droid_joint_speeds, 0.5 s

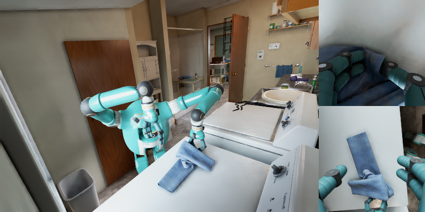R joints 145 49 -85 82 -60 97 46, 487 -35 229, 8 3 -100, -94 -34 -9, 78, tips 0 -48 145, 12 47 147, -12 47 147. L joints 134 85 -105 126 -72 75 92, 402 234 18, -1 -1 -100, 87 49 -2, 18, tips 0 15 146, 12 -20 146, -12 -20 146. Torso joints 412. Base. Camera 1078 -143 598, -91 23 -34, 28 95 -11

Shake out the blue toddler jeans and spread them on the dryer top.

[0.00, 0.00, 0.00, 0.00, 0.00, 0.00, 0.00, 0.38, 0.000, 0.000, 0.000, 0.000, 0.000, 0.000, 0.000, 0.000, 0.000, 0.00, 0.00, 0.00, 0.01, 0.00, 0.00, 0.00, 1.00, 0.000, -0.012, 0.001, 0.000, 0.010, 0.000, 0.000, 0.009, 0.000, 0.000, 0.000, 0.000, 0.000]
